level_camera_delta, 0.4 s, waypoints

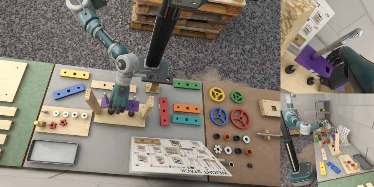R -21 708 202, -15 99 -3, -9 -4 -100, 42, tips 14 19 124, 21 76 126, 5 76 126, -12 77 122, -28 71 110. Base. Camera 933, 10 93 34, 99 -10 0

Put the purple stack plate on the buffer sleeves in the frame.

R500605500500501499485t504543483i499475493m499485496r500493499l500500500 B500500500
